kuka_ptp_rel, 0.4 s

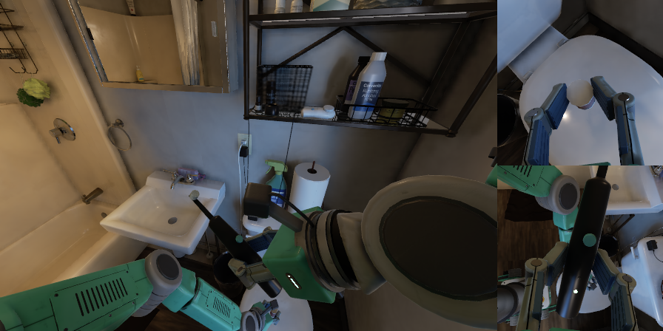R joints 158 6 54 140 9 10 142, 274 62 1242, 22 66 -72, 95 -31 0, 27. L joints 46 4 51 58 -25 33 120, 434 -6 630, 57 -45 -69, -62 -79 0, 27. Torso joints 468. Base. Head 14 32. Camera 130 22 1494, 82 20 -53, 24 -97 0

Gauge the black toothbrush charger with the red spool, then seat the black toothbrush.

R: PTP_REL {A1 -0.93, A2 -0.44, A3 -0.22, A4 0.26, A5 -0.63, A6 1.18, A7 0.07}
R: GRIP(0.0)
L: PTP_REL {A1 -0.92, A2 -0.56, A3 0.26, A4 -2.07, A5 -1.15, A6 -0.94, A7 0.86}
L: GRIP(17.3)
SET_torso({t1 -35.9})
